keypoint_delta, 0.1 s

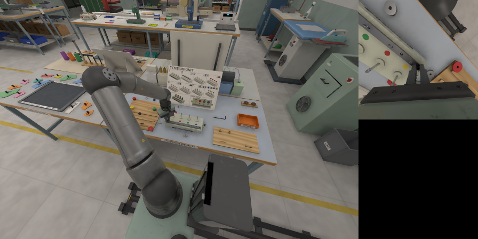R -85 679 565, 0 100 0, -84 0 -55, 9. Base. Camera 737, 0 77 64, 100 0 0

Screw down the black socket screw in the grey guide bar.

R500501500499500490500500510 B500500500
